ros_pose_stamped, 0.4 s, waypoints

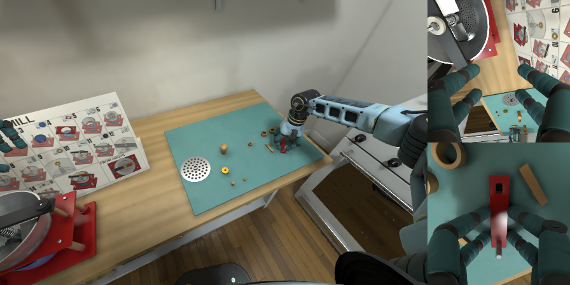R 534 -384 865, 1 0 -100, -36 -93 -1, 19, tips 19 -17 132, 19 18 131, -19 18 131, -19 -18 131. L 405 393 1126, 0 -18 -98, 100 0 0, 45, tips 18 30 131, 19 -31 131, -19 -30 131, -19 30 131. Base. Camera 129 -12 1411, 64 -11 -76, -16 -99 0
right_pose: {position: {x: 0.5343, y: -0.3842, z: 0.8652}, orientation: {x: -0.983, y: 0.185, z: -0.002, w: 0.002}}
right_gripper: {position: 0.0189}
right_thumb: {thumb_x: 0.0188, thumb_y: -0.0169, thumb_z: 0.1316}
right_index: {index_x: 0.0186, index_y: 0.0182, index_z: 0.1315}
right_middle: {middle_x: -0.0186, middle_y: 0.0177, middle_z: 0.1313}
right_ring: {ring_x: -0.0186, ring_y: -0.0175, ring_z: 0.1315}
left_pose: {position: {x: 0.4052, y: 0.3928, z: 1.1263}, orientation: {x: 0.705, y: 0.703, z: -0.063, w: 0.064}}
left_gripper: {position: 0.0448}
left_thumb: {thumb_x: 0.0185, thumb_y: 0.0304, thumb_z: 0.1311}
left_index: {index_x: 0.0186, index_y: -0.0306, index_z: 0.1309}
left_middle: {middle_x: -0.0186, middle_y: -0.0302, middle_z: 0.1310}
left_ring: {ring_x: -0.0186, ring_y: 0.0304, ring_z: 0.1310}
base: {forward: 0.0000, left: 0.0000, turn_left: 0.000}

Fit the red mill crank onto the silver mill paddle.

right_pose: {position: {x: 0.5329, y: -0.3852, z: 0.8640}, orientation: {x: -0.984, y: 0.180, z: 0.001, w: -0.004}}
right_gripper: {position: 0.0001}
right_thumb: {thumb_x: 0.0188, thumb_y: 0.0148, thumb_z: 0.1122}
right_index: {index_x: 0.0186, index_y: -0.0261, index_z: 0.0992}
right_middle: {middle_x: -0.0186, middle_y: -0.0255, middle_z: 0.1009}
right_ring: {ring_x: -0.0186, ring_y: 0.0262, ring_z: 0.1001}
left_pose: {position: {x: 0.4056, y: 0.3921, z: 1.1266}, orientation: {x: 0.707, y: 0.701, z: -0.062, w: 0.062}}
left_thumb: {thumb_x: 0.0190, thumb_y: 0.0311, thumb_z: 0.1309}
left_index: {index_x: 0.0186, index_y: -0.0309, index_z: 0.1309}
left_middle: {middle_x: -0.0186, middle_y: -0.0294, middle_z: 0.1307}
left_ring: {ring_x: -0.0186, ring_y: 0.0305, ring_z: 0.1309}
base: {forward: 0.0000, left: -0.0005, turn_left: 0.000}
